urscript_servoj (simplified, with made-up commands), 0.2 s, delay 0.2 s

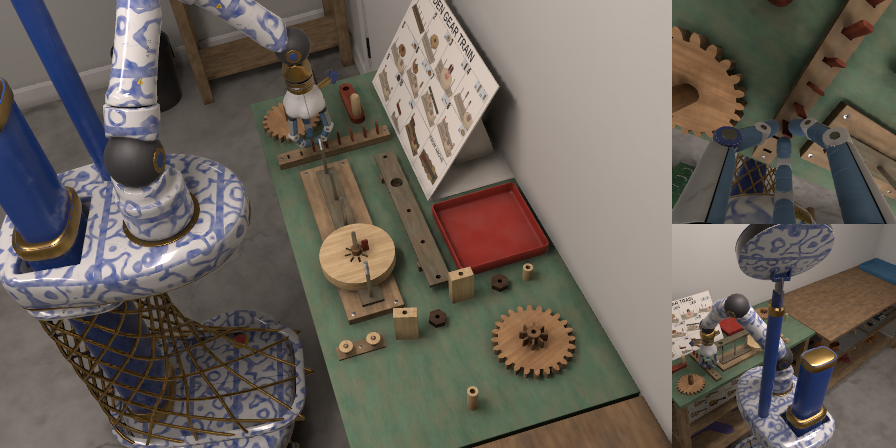R joints -72 32 -45 122 36 39 82, 375 214 891, 0 0 -100, 18 -98 0, 14, tips 0 -15 146, 13 7 147, -13 7 147. Torso joints 543. Base. Camera 488 -1097 2092, -5 66 -75, 99 -8 -13
servoj([-1.2569, 0.5663, -0.7855, 2.1343, 0.6355, 0.6888, 1.4242])
rq_move(230)
set_thumb([0.000, -0.015, 0.146])
set_index([0.013, 0.007, 0.147])
set_middle([-0.013, 0.007, 0.147])
set_torso([0.543])
set_base([0.000, 0.000, 0.0000])

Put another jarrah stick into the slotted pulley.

servoj([-1.2575, 0.5659, -0.7846, 2.1345, 0.6367, 0.6881, 1.4239])
rq_move(250)
set_thumb([0.000, -0.010, 0.147])
set_index([0.008, 0.004, 0.147])
set_middle([-0.008, 0.004, 0.147])
